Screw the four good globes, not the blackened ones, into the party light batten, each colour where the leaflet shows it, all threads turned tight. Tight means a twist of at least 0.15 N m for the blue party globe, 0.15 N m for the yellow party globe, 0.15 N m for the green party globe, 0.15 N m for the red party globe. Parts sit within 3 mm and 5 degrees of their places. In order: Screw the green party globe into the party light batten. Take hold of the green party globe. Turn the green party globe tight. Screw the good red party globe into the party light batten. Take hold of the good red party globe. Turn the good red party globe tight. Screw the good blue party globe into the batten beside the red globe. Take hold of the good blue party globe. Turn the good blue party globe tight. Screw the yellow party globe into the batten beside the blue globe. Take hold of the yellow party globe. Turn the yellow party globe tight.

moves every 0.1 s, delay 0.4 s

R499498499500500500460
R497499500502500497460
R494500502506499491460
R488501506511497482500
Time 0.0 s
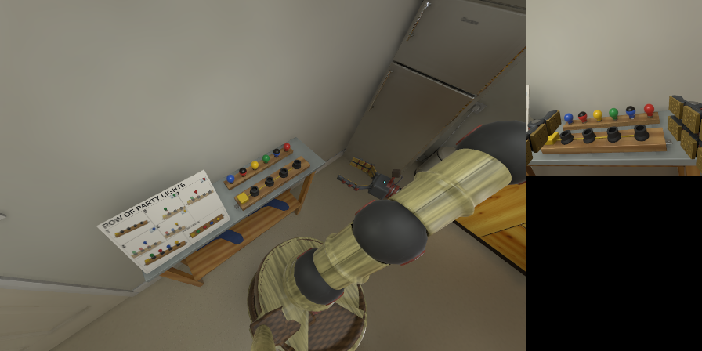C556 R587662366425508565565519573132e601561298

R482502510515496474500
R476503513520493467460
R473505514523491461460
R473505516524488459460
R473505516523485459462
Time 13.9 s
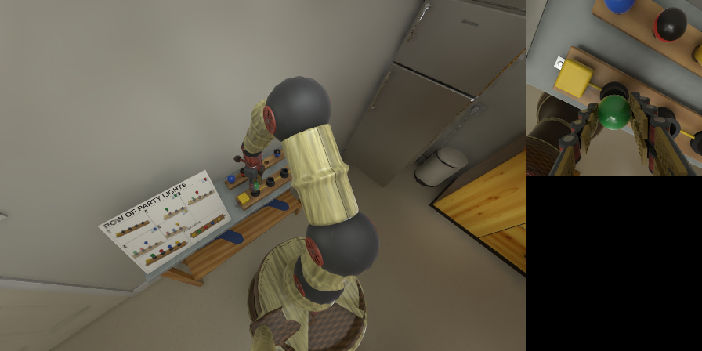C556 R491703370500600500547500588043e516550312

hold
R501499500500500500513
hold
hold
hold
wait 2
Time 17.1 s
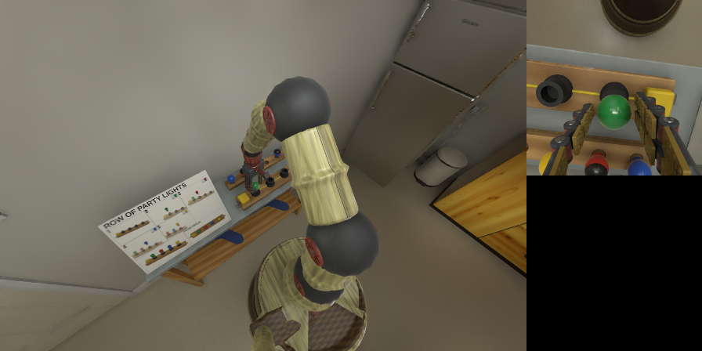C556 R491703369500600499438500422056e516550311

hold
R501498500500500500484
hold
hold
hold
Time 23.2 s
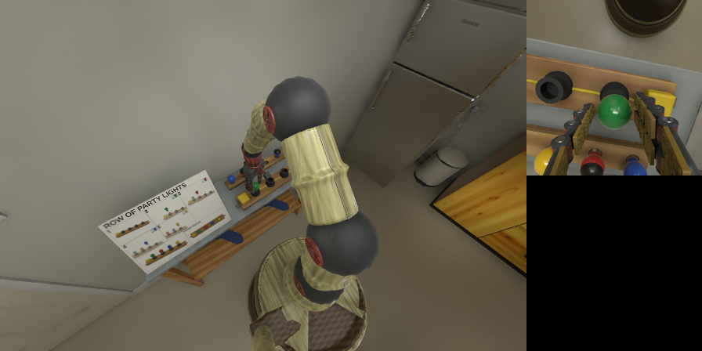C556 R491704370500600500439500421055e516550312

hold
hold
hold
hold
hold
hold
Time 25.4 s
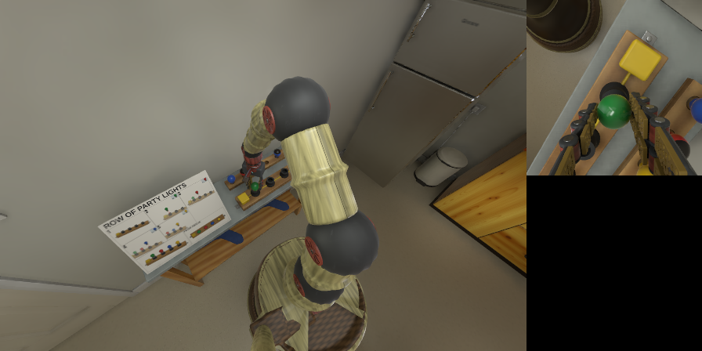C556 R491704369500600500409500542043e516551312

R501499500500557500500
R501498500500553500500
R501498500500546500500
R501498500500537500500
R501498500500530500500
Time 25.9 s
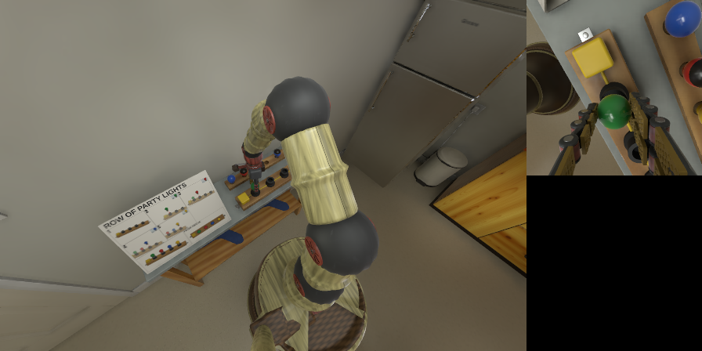C556 R491704370500600500498500600043e516551312

R501498500500524500500
R501498500500519500500
R501498500500513500500
R501498500500508500500
R501498500500505500500
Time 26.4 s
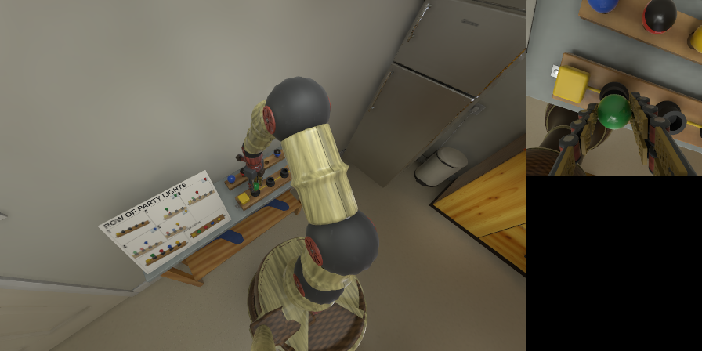C556 R491704369500600500556500583043e516551312

R501498500500504500500
R501498500500504500500
R501498500500504500500
hold
R501498500500502500500
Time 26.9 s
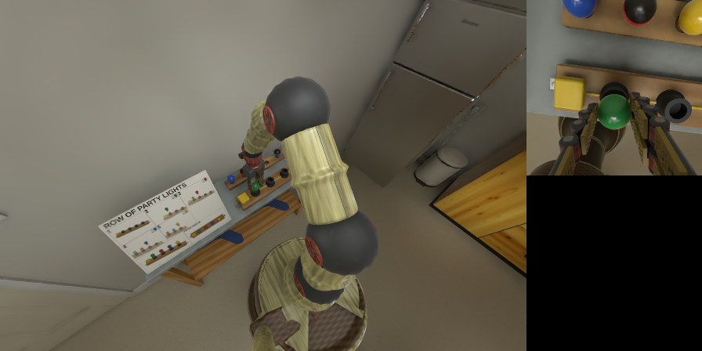C556 R491704369500600500569500572043e516551312

hold
hold
R501498500500501500522
hold
hold
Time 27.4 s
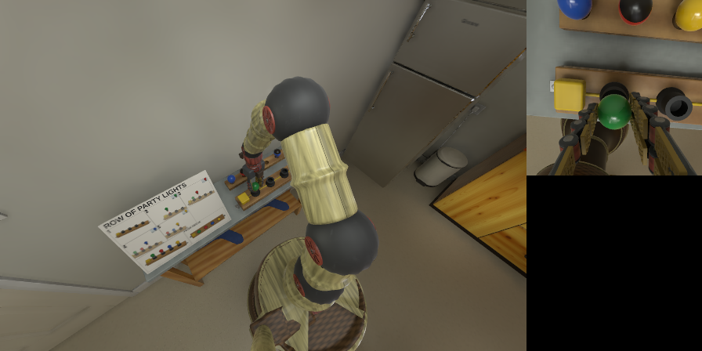C556 R491704369500600500572500569043e516551312

hold
hold
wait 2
R501499499
hold
hold
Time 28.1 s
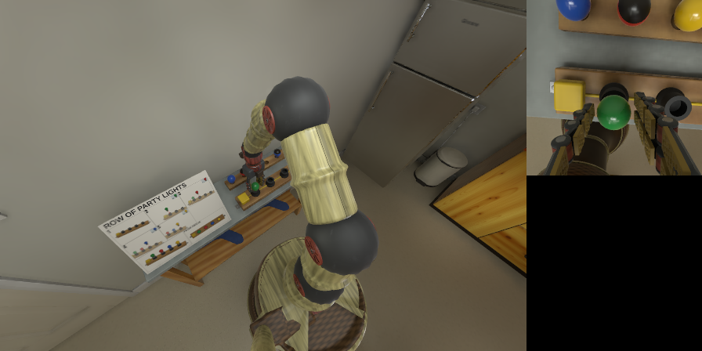C556 R491704370500600500572500569059e516551312

R501493499501493500500
R501486499501485500500
R502477501500473501500
R505471504500463500500
R511470515500456500500
R517474525500452500500
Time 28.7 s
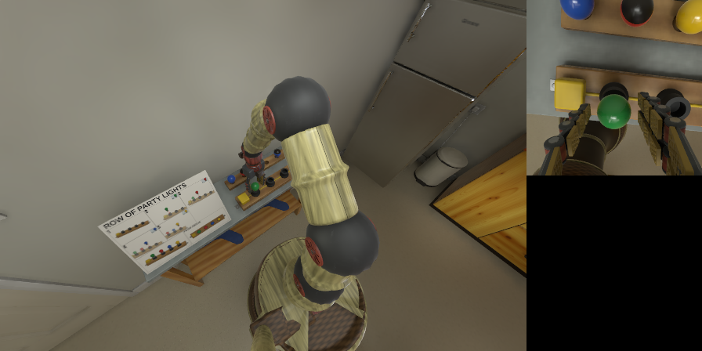C556 R491702369500600500565499576065e516549310

R520484530500449500500
R520491530500448500500
R521497530500447499500
R522497532501447499500
R522498534501447499500
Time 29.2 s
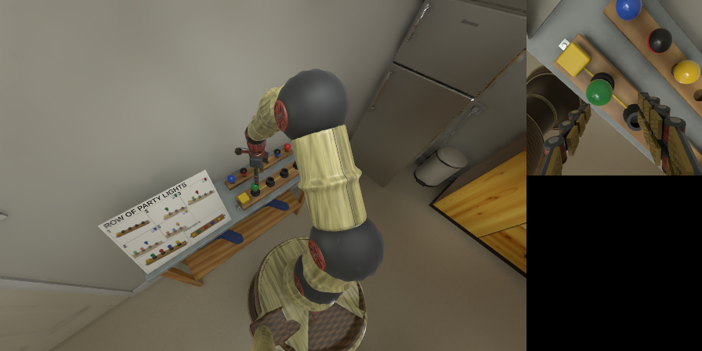C556 R496689379499600501493499600065e521545309

R523498535501447500500
R523499535501447500500
R523498535501447499500
R523498534501447499500
R523498534501447499500
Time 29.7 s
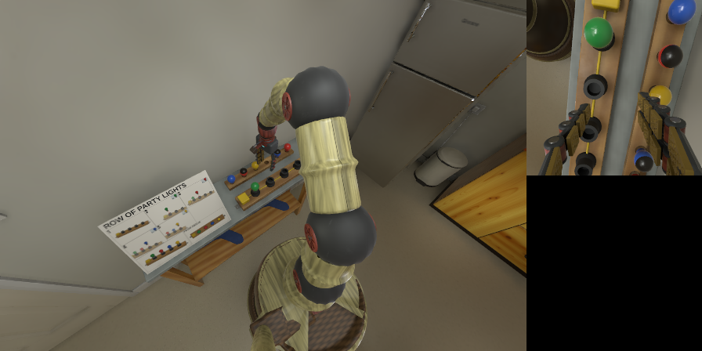C556 R507689396499600500415500552065e525550319

R523499535501448500500
R522498535501448500500
R522499534501447499500
R522498534501447499500
R522499533501447499500
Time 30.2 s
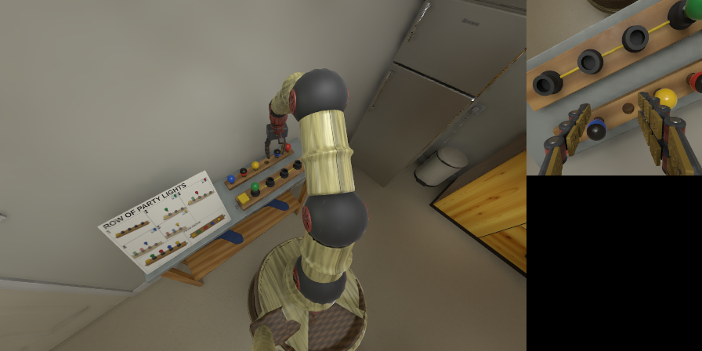C556 R517689412500600500405500469065e528555327

R521499533501447500500
R519502530501448500500
R518506527502450500500
R515512523502454500500
R512517519501460500500
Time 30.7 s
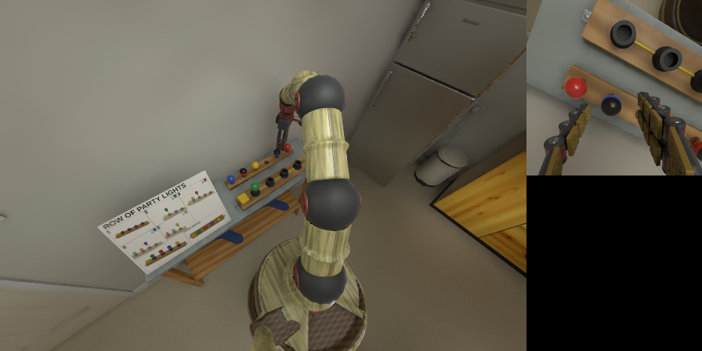C556 R530689432500600499479499402065e534567341

R508516513501470499500
R505511507501481499500
R501502502501491500500
R500499499501497500500
hold
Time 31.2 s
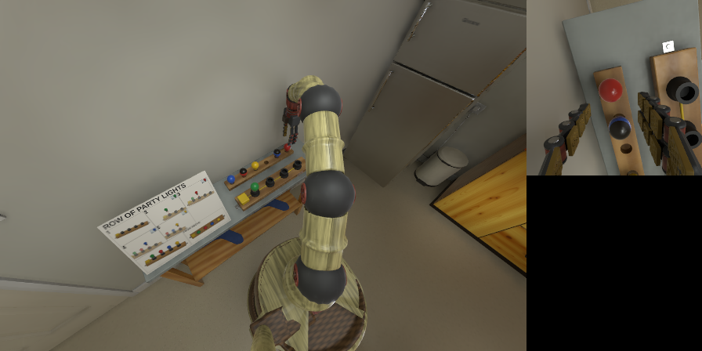C556 R537696444499600499549500413065e537576349

hold
hold
hold
R499498498
R498497497
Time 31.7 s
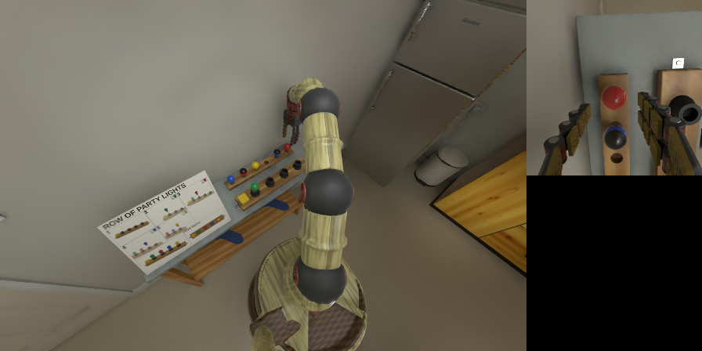C556 R538698445500600500559500419065e538579351

hold
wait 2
R500504499
R500511499
R499519499
R499522499
